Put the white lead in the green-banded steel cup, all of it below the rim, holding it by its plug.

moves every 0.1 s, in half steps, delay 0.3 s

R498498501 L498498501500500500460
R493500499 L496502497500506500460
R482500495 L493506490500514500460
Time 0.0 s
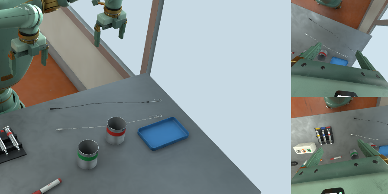C540 R439771596500600500576500565110e369728581 L506772656501600499576500565110e508738726

R462500490 L484516477500522500466
R440498483 L474526466500532500500
R427498478 L466534454500538500500
R424498477 L462540445500538500500
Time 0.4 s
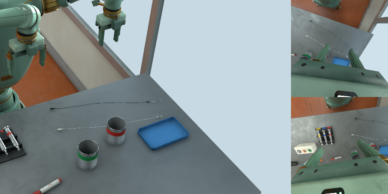C540 R436771595500600500576500565110e367728580 L505773654501600499581500559046e508739725

R438498484 L460544442500540500500
R459498489 L460546442500540500500
R478500495 L461550443498540501500
R490500498 L462550445498538501500
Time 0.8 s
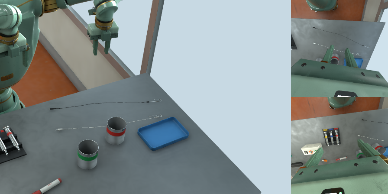C540 R421771591500600500576500565110e353729576 L498781644501600500594500535036e509742715

L464550444498538501500
L462552445498540501500
L462554445499540498500
L463556447499540498500
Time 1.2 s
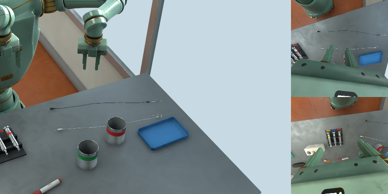C540 R417771589500600500576500565110e347729575 L490792631500600500600500506036e510749702

L465556448498538501500
L466558450498538501500e480558445
L466560450500540500500e476562447
L467562452499540498500
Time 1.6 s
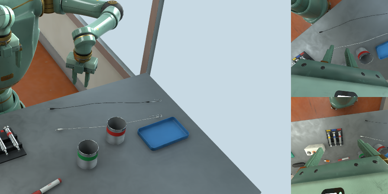C540 R417771589500600500576500565110e347729575 L482804619500600500597500476036e507757689

L469564455497538499500
L470566457498538501500
L474562461500540500500
L479558466499540498500
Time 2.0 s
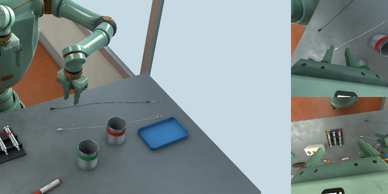C540 R417771589500600500576500565110e347729575 L474817608500600500586500449036e502770677

L484544477497534499500
L491528487498526501500
L497514495500516500500
L497506499
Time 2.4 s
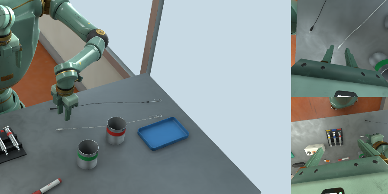C540 R417771589500600500576500565110e347729575 L469830600500600500568501426036e495781669

hold
L500500500
hold
hold
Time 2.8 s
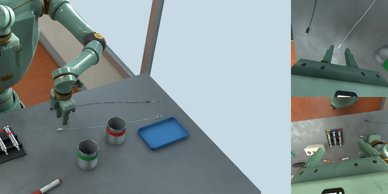C540 R417771589500600500576500565110e347729575 L468833599500600500560501420036e493785667

hold
hold
hold
R499498503 L499498503
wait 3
L497506499500508500500
L494516496500516500500
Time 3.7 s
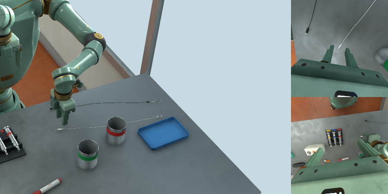C540 R417771590500600500576500565110e347729575 L468833599500600500560500420036e493785667

L492528493500524500500
L492536493500530500500
L493536495498530501500
L495530498498524501500
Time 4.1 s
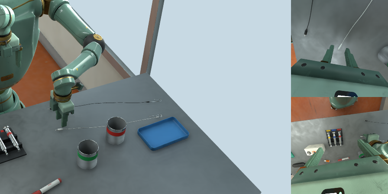C540 R417771590500600500576500565110e347729575 L467836598500600500554500416036e492786667

L497520499500518500500
R498498501 L498512501500512500500
L500504500
L500502500
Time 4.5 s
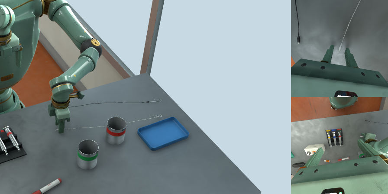C540 R417771590500600500576500565110e347729575 L466843597499600500536500407036e490792666

hold
hold
hold
L499498503499500498464
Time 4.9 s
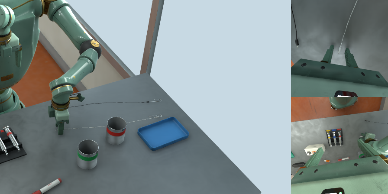C540 R417771590500600500576500565110e347729575 L466844597500600500532500405036e489793666

hold
L500500500500500500500
L500500500
hold
hold
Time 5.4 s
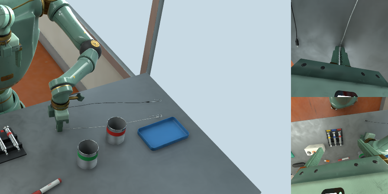C540 R417771590500600500576500565110e347729575 L466844597500600500533500405005e489793666

L498494501
L498482501
L500462500
L502438499496500497500
L498416496492500497500
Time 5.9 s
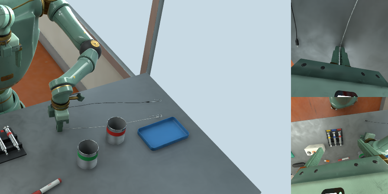C540 R417771590500600500576500565110e347729575 L466844597500600500533500405005e489793666

L498400492489500496500
L498394487488500495500
L496392484486500494500e501440493
L495392480486500494500e496442491
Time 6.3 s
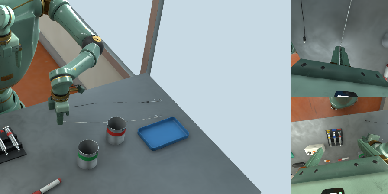C540 R417771590500600500576500565110e347729575 L466832597501600497532496405005e491786666

L496392478485500492500
L497394477485500492500
L497392475483500493500
L497390475484500495500
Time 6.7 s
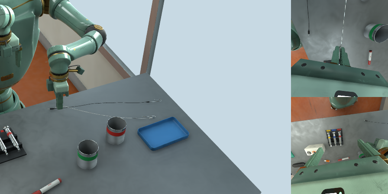C540 R417771590500600500576500565110e347729575 L466808593506599487532485406005e492772665

L497390475483500493500
L497392477483500493500
L496392478483500493500
L496398482483500493500
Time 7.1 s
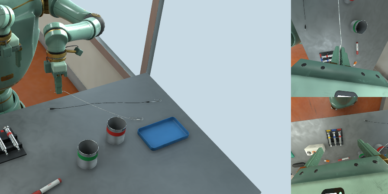C540 R417771590500600500576500565110e347729575 L465785588511596475531473409005e489758663

L497408486483500493500e476464496
L497428490485500492500
L500454496488500493500
L501476497491500495500
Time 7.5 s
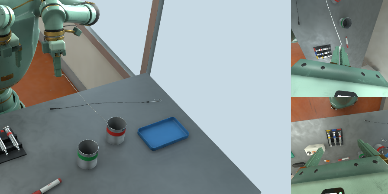C540 R417771590500600500576500565110e347729575 L464762583516592464529461413005e483745662

L502490499
hold
hold
hold
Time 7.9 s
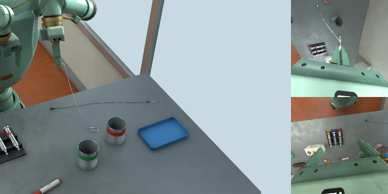C540 R417771590500600500576500565110e347729575 L464751582520588456527452417005e480741662

hold
hold
hold
hold
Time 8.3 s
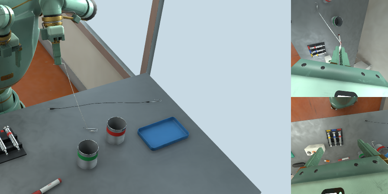C540 R417771590500600500576500565110e347729575 L464751582520587456527452417005e480741662

hold
hold
hold
hold
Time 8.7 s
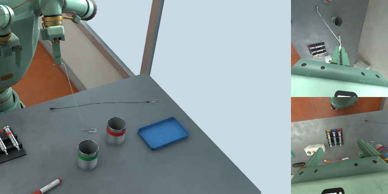C540 R417771590500600500576500565110e347729575 L464751582520587456527452417005e480741662

hold
hold
hold
hold
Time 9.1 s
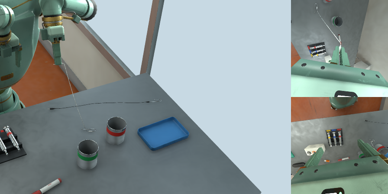C540 R417771590500600500576500565110e347729575 L464751582520587456527452417005e480741662

hold
hold
hold
hold
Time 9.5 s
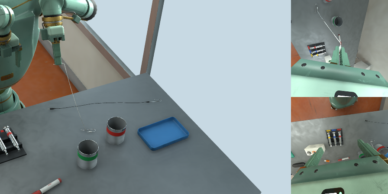C540 R417771590500600500576500565110e347729575 L464751582520587456527452417005e480741662

hold
hold
hold
hold
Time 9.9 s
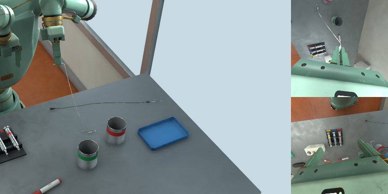C540 R417771590500600500576500565110e347729575 L464751582520587456527452417005e480741662

hold
hold
hold
hold
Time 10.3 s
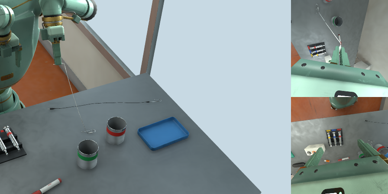C540 R417771590500600500576500565110e347729575 L464751582520587456527452417005e480741662

hold
hold
hold
hold
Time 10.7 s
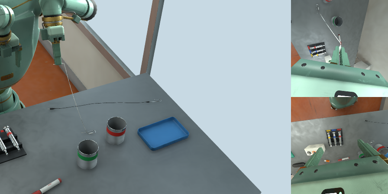C540 R417771590500600500576500565110e347729575 L464751582520587456527452417005e480741662

hold
L512490507496500497500
L528480515491500495500
L554474529487500495500
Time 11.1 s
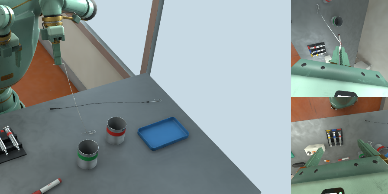C540 R417771590500600500576500565110e347729575 L464751582520587456527452417005e480741662

L577472538486500494500
L590470542486500494500
L585470541486500494500
L568470533488500495500
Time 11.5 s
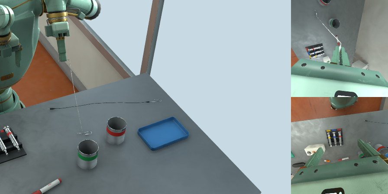C540 R417771589500600500576500565110e347729575 L470748585522584451526446420005e486742666

L548468525490498494500
L524462513490498494500
L508450503488500495500
L499428494487500495500
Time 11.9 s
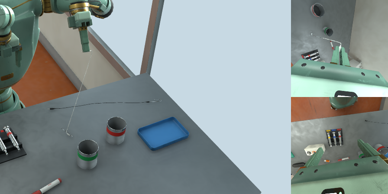C540 R417771590500600500576500565110e347729575 L488741593526577442523437426005e497745676

L498410487487500495500
L498406479484502495500
L499416471481502494500
L501432462479500493500
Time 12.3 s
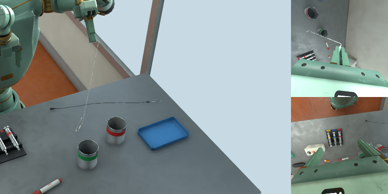C540 R417771590500600500576500565110e347729575 L492730594529571436521430431005e496741678

L500450455479500493500
L500468451479500493500
L501484448477500494500
L500494446477502494500
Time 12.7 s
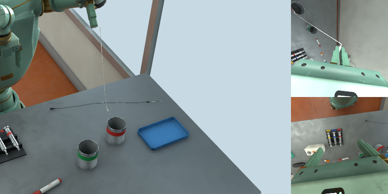C540 R417771590500600500576500565110e347729575 L492713588531562428517422440005e488733673

L502498445477502494500
L500500446477502494500
L500502446479502493500
L499502449481500494500
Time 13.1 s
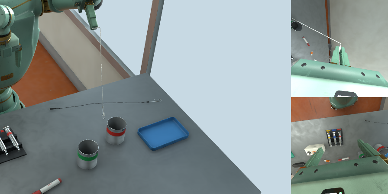C540 R417771590500600500576500565110e347729575 L492708577533549419513413453005e485735669

L499500453482500495500
L500500460485502496500
L500500469489502496500
L499500480493500499500
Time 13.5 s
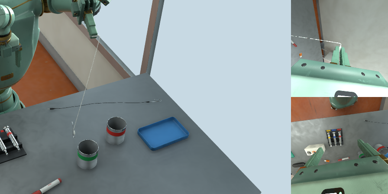C540 R417771590500600500576500565110e347729575 L492708565534535413509406466005e483739665

L498498487496500500500
L498498492
hold
hold
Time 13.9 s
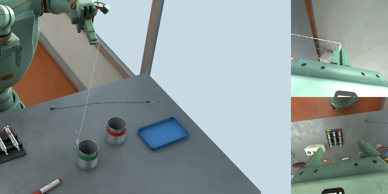C540 R417771589500600500576500565110e347729575 L493708558534527410507404474005e481741662

hold
hold
L499500503
hold
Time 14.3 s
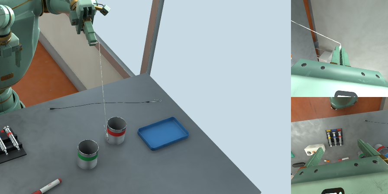C540 R417771590500600500576500565110e347729575 L492708557534526410506404475005e480741662

hold
hold
hold
hold
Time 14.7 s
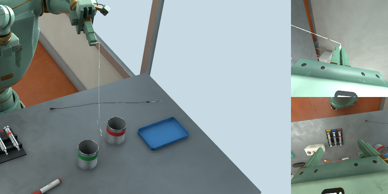C540 R417771590500600500576500565110e347729575 L492708557534526410506404475005e481741662

hold
hold
hold
hold
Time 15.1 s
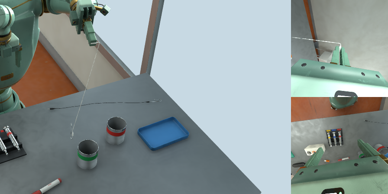C540 R417771590500600500576500565110e347729575 L492708557534526410506404475005e481741662

hold
hold
hold
hold
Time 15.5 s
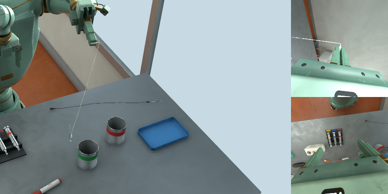C540 R417771590500600500576500565110e347729575 L492708557534526410506404475005e481741662

hold
hold
hold
hold
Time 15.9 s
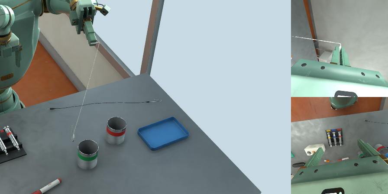C540 R417771590500600500576500565110e347729575 L492708557534526410506404475005e481741662

hold
hold
hold
hold
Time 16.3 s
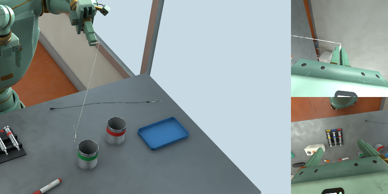C540 R417771590500600500576500565110e347729575 L492708557534526410506404475005e481741662

hold
hold
hold
hold
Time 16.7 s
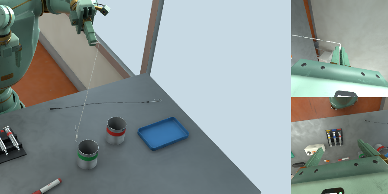C540 R417771590500600500576500565110e347729575 L492708557534526410506404475005e481741662

hold
hold
hold
hold
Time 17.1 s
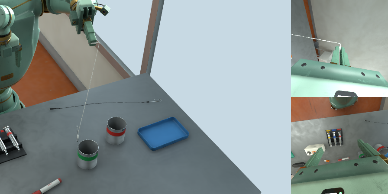C540 R417771590500600500576500565110e347729575 L492708557534526410506404475005e481741662

hold
hold
hold
hold
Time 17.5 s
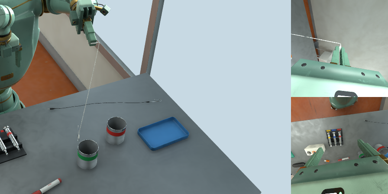C540 R417771590500600500576500565110e347729575 L492708557534526410506404475005e481741662

hold
hold
hold
hold
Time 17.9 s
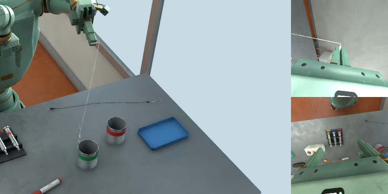C540 R417771590500600500576500565110e347729575 L492708557534526410506404475005e481741662

hold
hold
hold
hold
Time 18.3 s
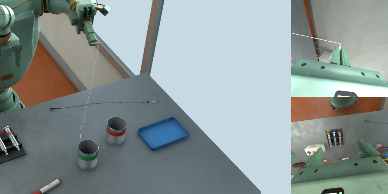C540 R417771590500600500576500565110e347729575 L492708557534526410506404475005e481741662

hold
hold
hold
hold
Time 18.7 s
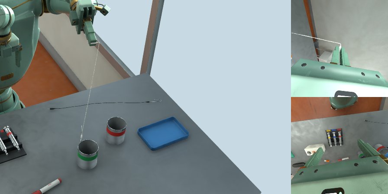C540 R417771590500600500576500565110e347729575 L492708557534526410506404475005e481741662

hold
hold
hold
hold
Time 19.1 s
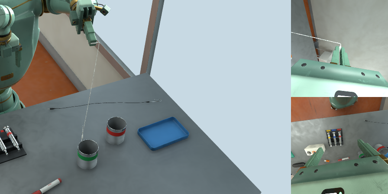C540 R417771590500600500576500565110e347729575 L492708557534526410506404475005e481741662

hold
hold
hold
hold
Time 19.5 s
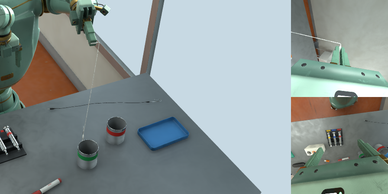C540 R417771590500600500576500565110e347729575 L492708557534526410506404475005e481741662

hold
hold
hold
hold
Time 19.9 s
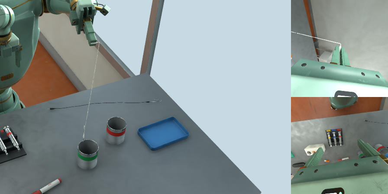C540 R417771590500600500576500565110e347729575 L492708557534526410506404475005e481741662

hold
hold
hold
hold
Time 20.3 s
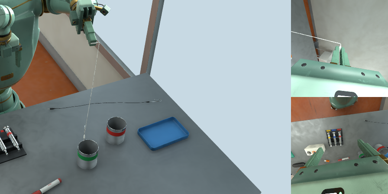C540 R417771590500600500576500565110e347729575 L492708557534526410506404475005e481741662

L498504501
L498514501503500501500
L501530502507500501500
L501544502511500504500
L498562501513500505500
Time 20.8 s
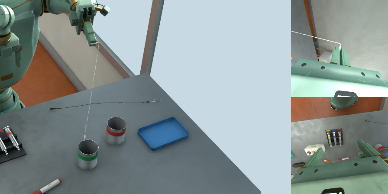C540 R417771590500600500576500565110e347729575 L492709557534526410507404474005e481741662

L498576501516500505500
L499588503520500508500
L499594503520500508500
L499598503521500507500
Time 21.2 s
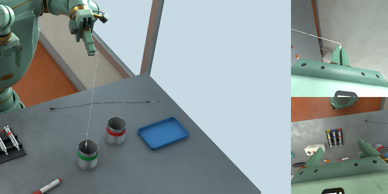C540 R417771590500600500576500565110e347729575 L492720557533534412509406467005e483745662

L499598503521500507500
L499596503522500509500
L499596503522500509500
L498598501521500507500
